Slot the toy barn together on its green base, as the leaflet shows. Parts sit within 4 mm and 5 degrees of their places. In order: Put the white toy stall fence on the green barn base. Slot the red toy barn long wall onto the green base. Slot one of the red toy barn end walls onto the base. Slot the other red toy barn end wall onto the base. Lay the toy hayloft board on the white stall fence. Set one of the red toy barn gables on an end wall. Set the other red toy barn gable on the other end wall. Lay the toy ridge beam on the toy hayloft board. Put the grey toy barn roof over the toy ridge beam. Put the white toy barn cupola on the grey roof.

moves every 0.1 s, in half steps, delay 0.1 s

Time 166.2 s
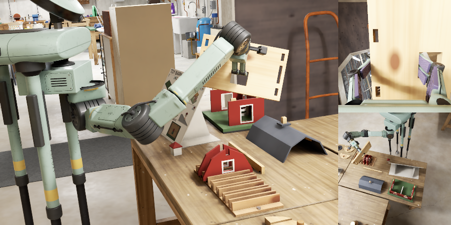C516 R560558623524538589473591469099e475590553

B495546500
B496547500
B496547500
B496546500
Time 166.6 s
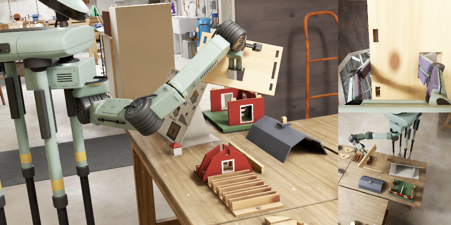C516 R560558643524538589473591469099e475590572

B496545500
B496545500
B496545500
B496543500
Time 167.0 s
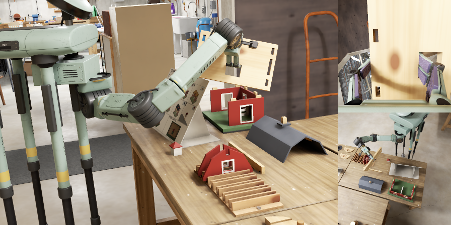C516 R561558662524538589473591469099e476590591

B496542500
B496540500
B496538500
B496536500
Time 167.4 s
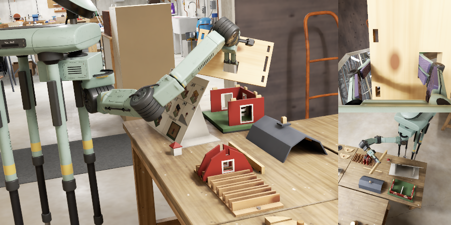C516 R561558677524538589473591469099e476590605

B497534500
B497532500
B497531500
B498528500
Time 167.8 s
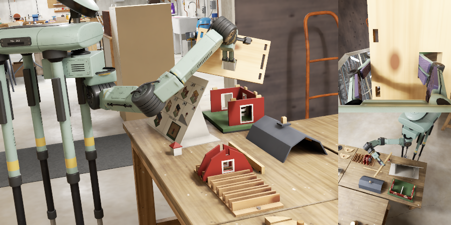C516 R561558692524538589473591469099e476590619

B498525500
B498522500
B498520500
B498517500
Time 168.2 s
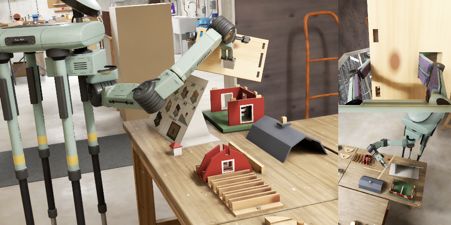C516 R562558703524538589473591469099e477590632

B499514500
B499511500
B499508499
B499505500
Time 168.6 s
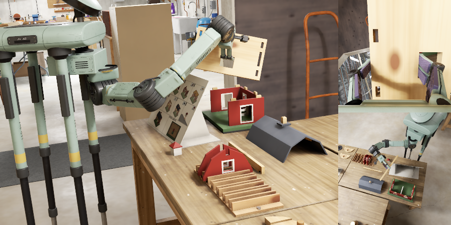C516 R562558708524538589473591469099e477590637

hold
hold
hold
hold
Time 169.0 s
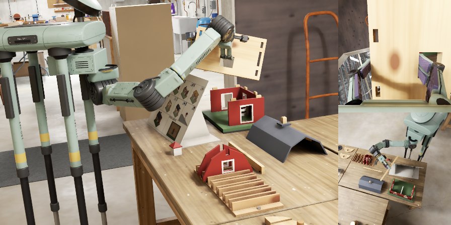C516 R562558708524538589473591469099e477590638

hold
R510506509494504502500
R518514518490508506500
R523518525488510507500
R525520524486512508500
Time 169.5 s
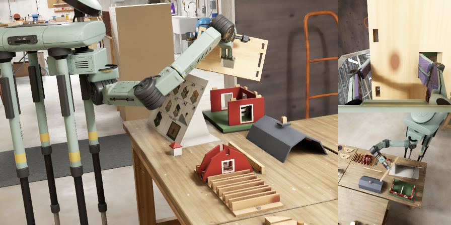C516 R564560711526543587469589466099e478586639

R530522527484514509500
R534526531483514511500
R543532541479518513500
R549538547476522514500
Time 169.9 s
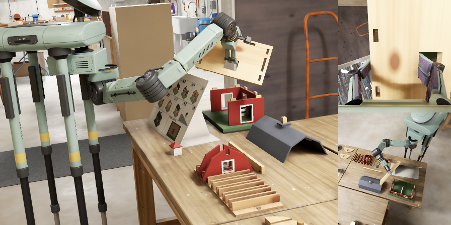C516 R571566717531554578459582459099e481579644

R546540548474522515500
R543540547472524516500
R538540545472524516500
R531540546472524516500
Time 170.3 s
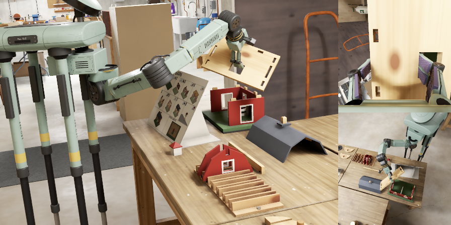C516 R580574726534570563445569453099e486570651

R524542542472522516500e532466563
R518540540472522516500e540486566
R514542540472522516500e546502570
R511540539474522515500e539500570
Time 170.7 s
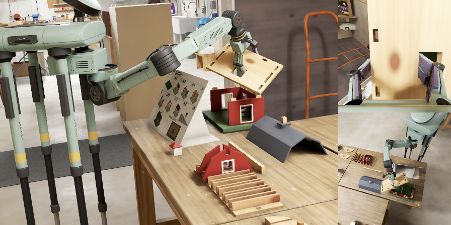C516 R587584737533586539428550452099e496563669

R506540536474524515500e536496574
R500538537472524516500e536500578
R495540536473522518500e530502580
R493542535473522518500
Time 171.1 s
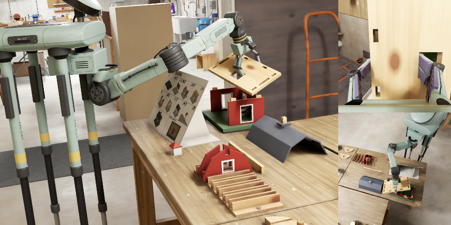C516 R588592744529594519417534457099e502563680

R488540533472522516500
R485536532472522516500
R484536530474520515500
R483536526477518513500
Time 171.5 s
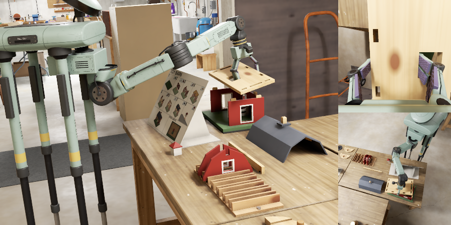C516 R585602752516598492406513468099e508564703

R483542522479516513500
R484548519483514511500
R490546513488510507500
R496536506
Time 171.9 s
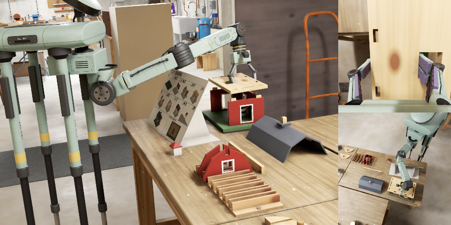C516 R582612756507597478402502478099e510568713

R497520503499500503500
hold
hold
hold
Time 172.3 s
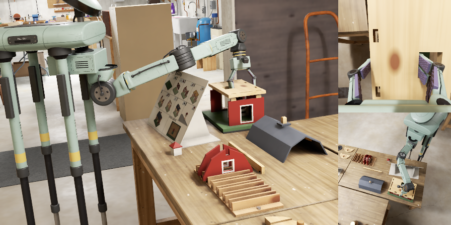C516 R582616757505597476402500479099e511570713

hold
R500498500
R499502498499502503500
R499506498
R499508498
R499508498
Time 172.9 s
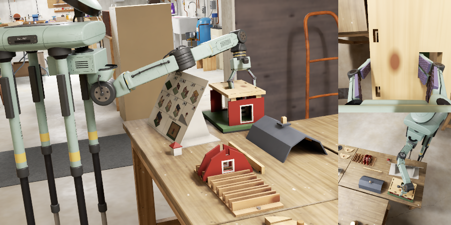C516 R582617757504597476402499480099e511570714

R497506499
R498506501
R498508501
R500508500
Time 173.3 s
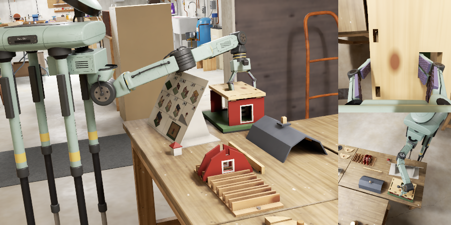C516 R582619756505597476402500480099e511571713

R500508500
R500506500
R498504501
hold
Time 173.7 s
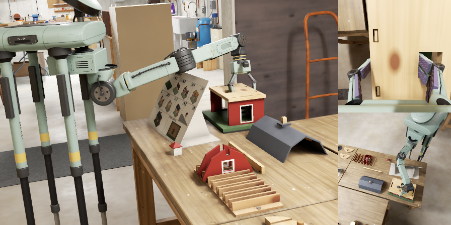C516 R582621756505597476402500480099e511572713

hold
hold
R500498500
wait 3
R500500500500500500519
hold
hold
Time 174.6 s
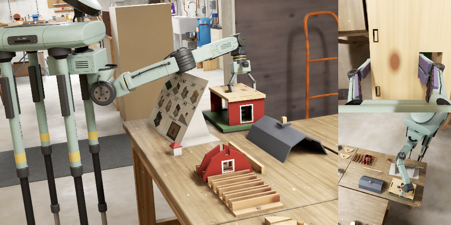C516 R582621757505597476402500480099e511572713

hold
hold
hold
hold
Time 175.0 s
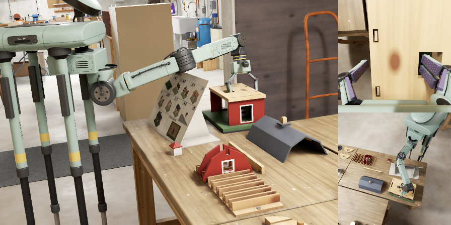C516 R582621757505597476402500480119e511572713

hold
R499480503
R498460505
R497448503500498500500
R498448494499496498460
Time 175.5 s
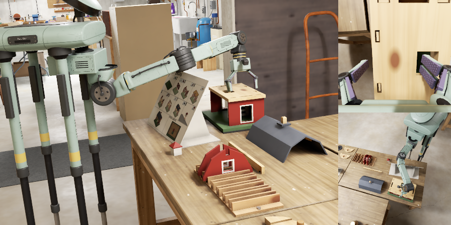C516 R582617757505597476402500480119e511570714

R497460476498490496460
R495476455497486493460
R497488430494480491460
R497494413494474490460
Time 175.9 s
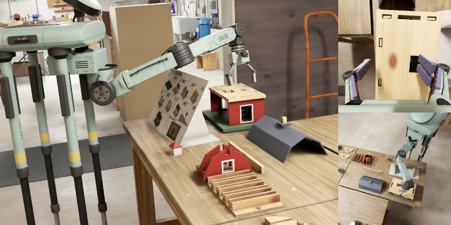C516 R581609752509596475404502474105e509565709

R494496401494472490460
R492496391493470488460
R493496386493468488460e458498379
R494496388493468488462e455514382
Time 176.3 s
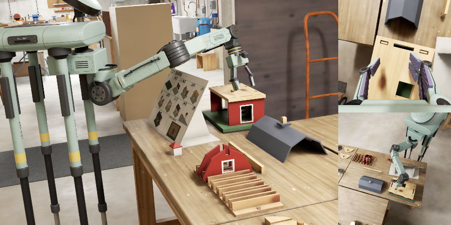C516 R580607729525593473413509451064e500560678

R494498390491468489500e455530389
R495496386491468489500e447536390
R492496389493470488500e435528399
R487498387493470488500e422520404
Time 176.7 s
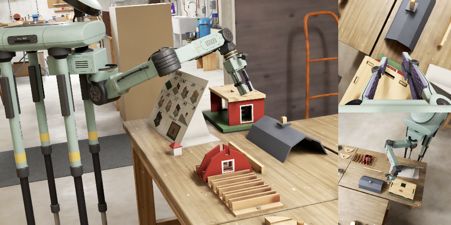C516 R578607709538589475426513434032e492565660

R482500391491470489500
R477500391491470489500
R472502395493472488500
R466504395493472488500
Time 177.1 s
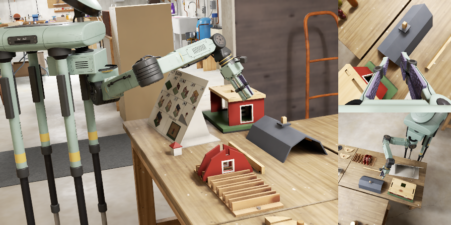C516 R574606685551584480444514418030e474570641

R462506397493472488500
R458506396494474490500
R454508398494476490500
R451508401494476490500
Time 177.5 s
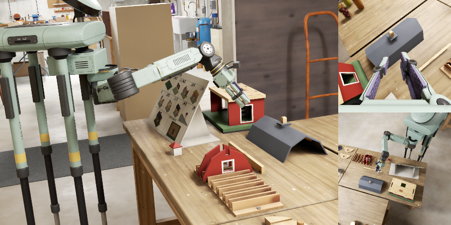C516 R565607660562577488465514407030e446581625

R449510400494474490500
R448510403494476491500
R447510401494476491500
R448508404494476490500
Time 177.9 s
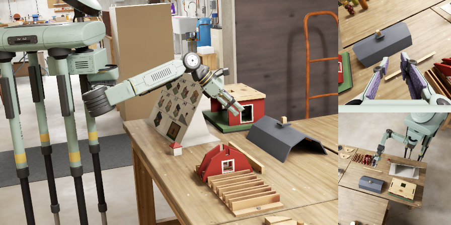C516 R554609640569572497483511402030e425593621

R447510401494476490500
R448510403494474490500
R448510404494474490500
R448510404494476490500
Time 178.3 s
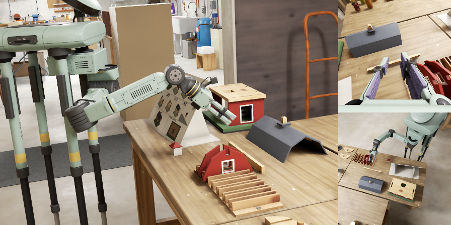C516 R544611621574567506500508400030e414602622

R450510408493478492500
R453508411493478492500
R460510423495480493500
R466514438495484493500
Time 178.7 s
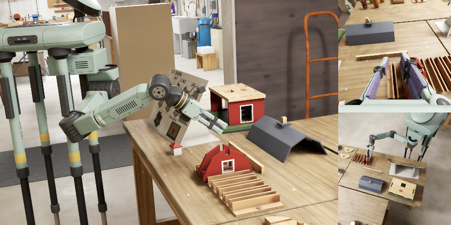C516 R533613602577562515517503402030e409611623

R477524460496490495500
R487528477497494499500
R496520491
R500508496500500500500
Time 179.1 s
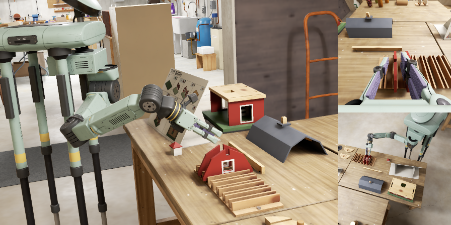C516 R528618592577560521526500404030e410615624

R500500500
hold
hold
hold
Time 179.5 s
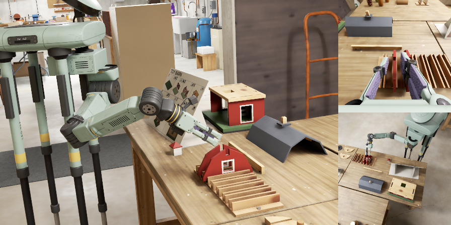C516 R528618592577560521526500403030e410616624

R507514501
R514528503
R519540505
R520542507
R520544507
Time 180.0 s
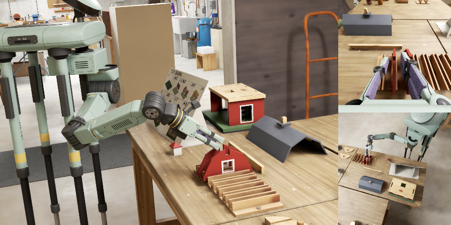C516 R531624593577560521526500403030e411619625

R520542507
R517538506
R514526503
R507514501
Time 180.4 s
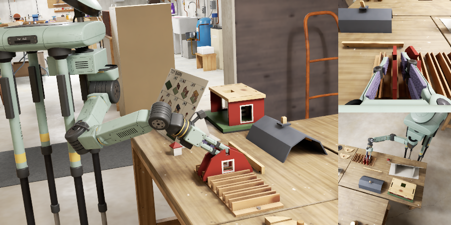C516 R534632594577560521526500404030e413623625

hold
hold
R499498498500500500470
hold
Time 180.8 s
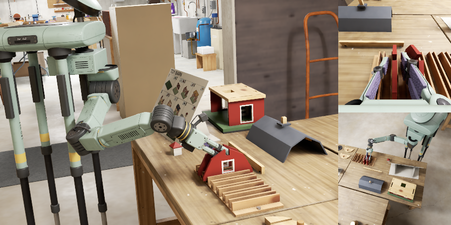C516 R535634594577560521526500403030e413623625

R500500500
hold
hold
hold
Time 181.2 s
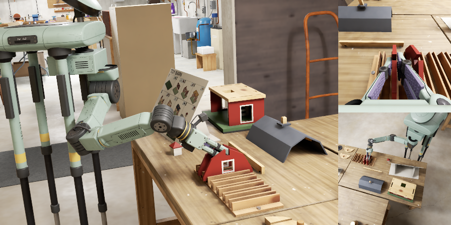C516 R535634594577560521526500403009e413623625

hold
hold
hold
hold
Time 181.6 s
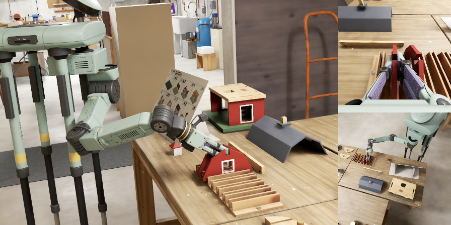C516 R535634594577560521526500403009e413623625

R500478500
R500452500
R501428502
R502416504
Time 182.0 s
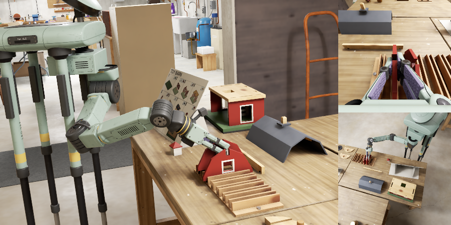C516 R535627594577560521526500403009e414621625

R506414519
R511428539
R520448561
R527464578500502500500
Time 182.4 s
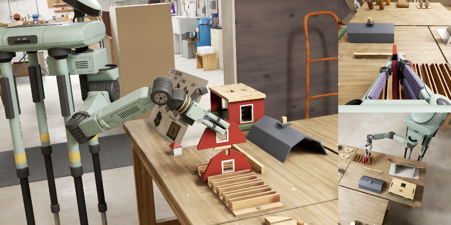C516 R537611600577560521526500403009e415611623

R531474593
R535476602
R535476607
R534476605502502499500
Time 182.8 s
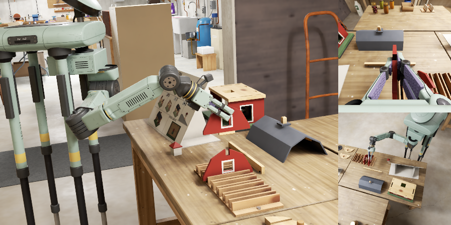C516 R545605622577560520525500403009e417606622

R534476605
R533476603
R536476604
R536474604500500500500e545464499
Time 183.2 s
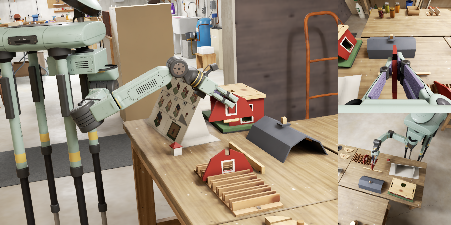C516 R552600644577560519524500403009e423599621

R535474607e550462501
R534476605499502498500e556458505
R534476605
R533478603
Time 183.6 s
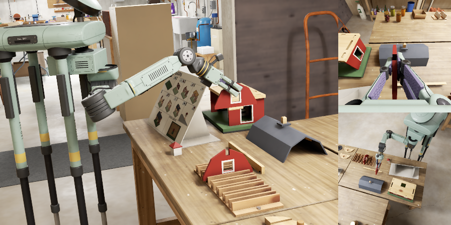C516 R560594667578560518523500403009e435590622

R534480605
R535484609500502500500
R536488606
R535490609
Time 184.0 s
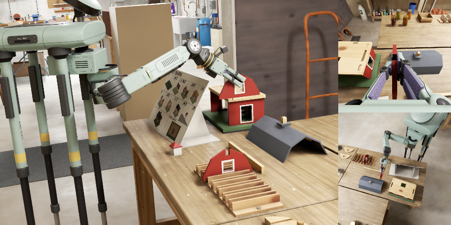C516 R567591686578560517522500402009e446582625

R535492607
R534492605502502499500
R532494595
R527496584
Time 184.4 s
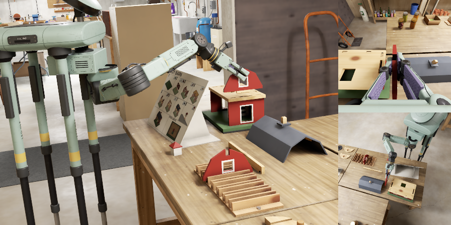C516 R575589711578560517521500402009e468573636

R521506569
R515518554
R510528530
R505532513500500500500
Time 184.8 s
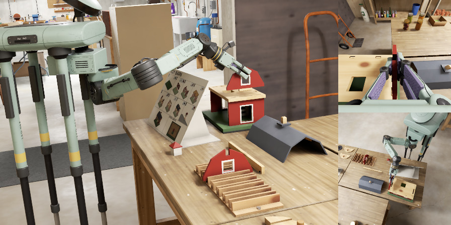C516 R579593723578560516521500402009e476572642

R502524504
hold
R498500501
hold
hold
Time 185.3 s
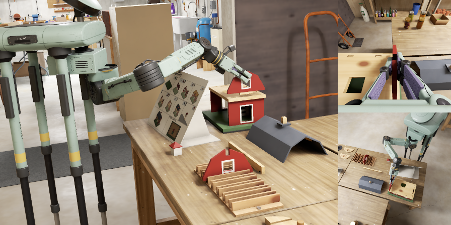C516 R579596723578560516521500402009e477573642

R500504500
R500508500499502498500
R498510501
R498510501
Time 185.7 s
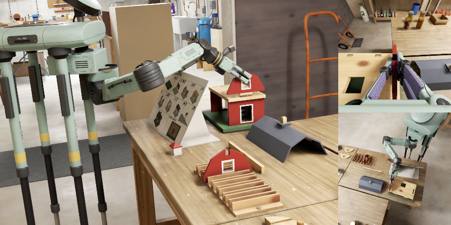C516 R579597723579560516520500402009e477573642

R500510500
R502510499
R500510500
R500510500
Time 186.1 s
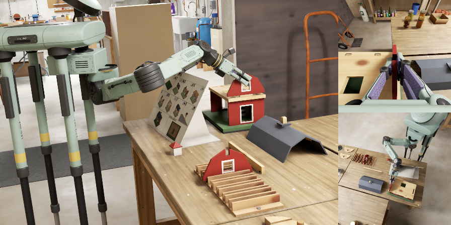C516 R579599723579560516520500402009e477574642

R500510500
R500508500
hold
hold
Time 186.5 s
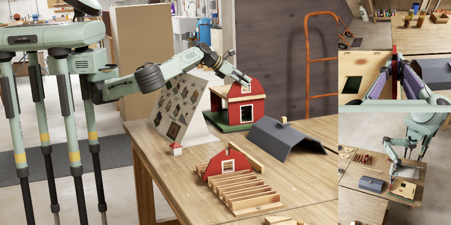C516 R579601723579560516520500402009e478575642

R500504500500500500521
hold
hold
hold
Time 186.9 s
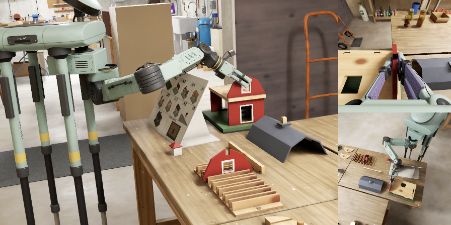C516 R579601723579560516520500402016e478575642

hold
hold
hold
hold
R490478497
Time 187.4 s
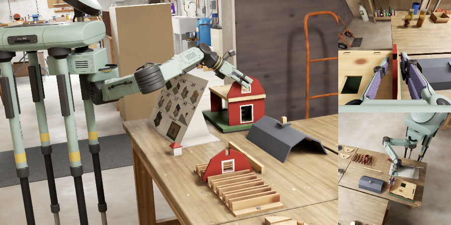C516 R579601723579560516520500402030e478575642

R479456496
R469434493
R464428491
R465432484
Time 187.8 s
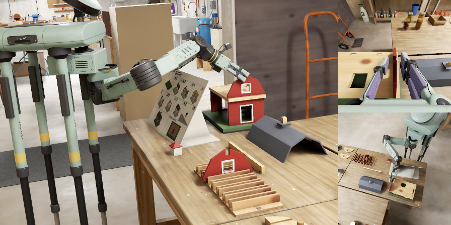C516 R573589722579560515520500402030e473570640

R469446478501498502500
R476470462
R479490444
R477506423499498498500
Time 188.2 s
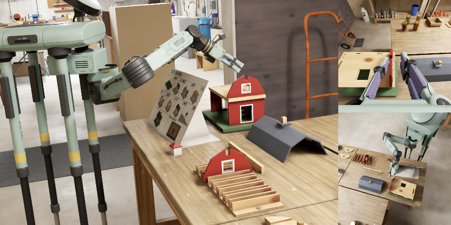C516 R568582716578560516520500402030e468568638

R474512405501498497500e425538453
R472514393
R471514391
R472516395499498498500
